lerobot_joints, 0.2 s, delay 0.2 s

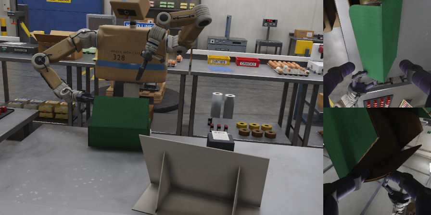R joints 52 52 -114 106 44 18 -43, 387 -105 197, 49 87 9, -86 50 -13, 23, tips 0 -19 146, 0 21 147. L joints 133 25 -111 114 -50 20 8, 388 87 327, 20 -34 -92, 98 3 20, 64, tips 0 41 146, 0 -40 146. Torso joints 545. Base. Camera 2029 284 693, -95 -4 -30, -6 100 6
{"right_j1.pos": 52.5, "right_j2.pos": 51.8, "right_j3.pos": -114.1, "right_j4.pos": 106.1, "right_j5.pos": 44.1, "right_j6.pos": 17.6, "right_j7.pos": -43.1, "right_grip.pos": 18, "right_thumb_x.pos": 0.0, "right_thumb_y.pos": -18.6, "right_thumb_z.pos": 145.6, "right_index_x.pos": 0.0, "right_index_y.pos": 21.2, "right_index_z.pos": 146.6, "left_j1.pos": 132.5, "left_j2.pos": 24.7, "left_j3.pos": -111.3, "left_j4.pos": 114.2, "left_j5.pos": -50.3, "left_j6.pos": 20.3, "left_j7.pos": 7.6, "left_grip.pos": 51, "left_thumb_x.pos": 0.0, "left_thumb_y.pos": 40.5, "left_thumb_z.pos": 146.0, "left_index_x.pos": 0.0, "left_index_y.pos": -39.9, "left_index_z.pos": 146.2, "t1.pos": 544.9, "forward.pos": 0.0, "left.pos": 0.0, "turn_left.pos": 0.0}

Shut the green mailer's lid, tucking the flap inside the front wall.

{"right_j1.pos": 52.4, "right_j2.pos": 51.9, "right_j3.pos": -114.2, "right_j4.pos": 106.6, "right_j5.pos": 44.3, "right_j6.pos": 16.9, "right_j7.pos": -44.3, "right_grip.pos": 7, "right_thumb_x.pos": 0.0, "right_thumb_y.pos": -9.6, "right_thumb_z.pos": 142.6, "right_index_x.pos": 0.0, "right_index_y.pos": 4.7, "right_index_z.pos": 141.1, "left_j1.pos": 122.7, "left_j2.pos": 17.9, "left_j3.pos": -115.4, "left_j4.pos": 115.0, "left_j5.pos": -45.5, "left_j6.pos": 4.5, "left_j7.pos": 10.6, "left_grip.pos": 51, "left_thumb_x.pos": 0.0, "left_thumb_y.pos": 40.5, "left_thumb_z.pos": 145.7, "left_index_x.pos": 0.0, "left_index_y.pos": -39.9, "left_index_z.pos": 146.1, "t1.pos": 545.5, "forward.pos": 0.0, "left.pos": 0.0, "turn_left.pos": 0.0}
